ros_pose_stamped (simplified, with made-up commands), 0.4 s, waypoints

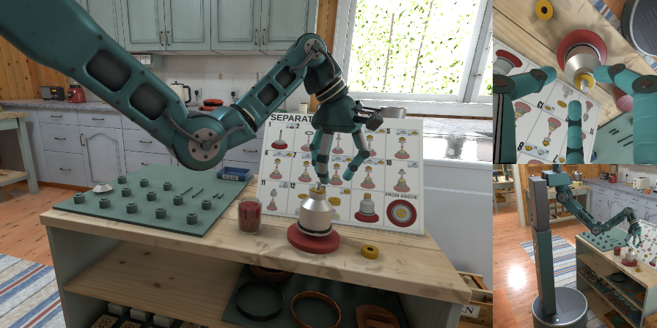R 472 -379 167, 1 -1 -100, -30 96 -1, 50, tips 0 -33 152, 29 17 152, -29 17 153. Base. Camera -102 -421 340, 89 37 -28, 39 -92 3
pose: {position: {x: 0.4715, y: -0.3792, z: 0.1666}, orientation: {x: -0.149, y: 0.989, z: -0.005, w: 0.002}}
gripper: {position: 0.0498}
thumb: {thumb_x: 0.0000, thumb_y: -0.0329, thumb_z: 0.1521}
index: {index_x: 0.0288, index_y: 0.0166, index_z: 0.1520}
middle: {middle_x: -0.0290, middle_y: 0.0167, middle_z: 0.1528}
base: {forward: 0.0000, left: 0.0000, turn_left: 0.000}

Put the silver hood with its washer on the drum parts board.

pose: {position: {x: 0.4731, y: -0.3559, z: 0.1695}, orientation: {x: -0.168, y: 0.986, z: 0.001, w: 0.002}}
gripper: {position: 0.0490}
thumb: {thumb_x: 0.0000, thumb_y: -0.0326, thumb_z: 0.1519}
index: {index_x: 0.0281, index_y: 0.0164, index_z: 0.1520}
middle: {middle_x: -0.0284, middle_y: 0.0162, middle_z: 0.1521}
base: {forward: -0.0002, left: 0.0000, turn_left: -0.001}
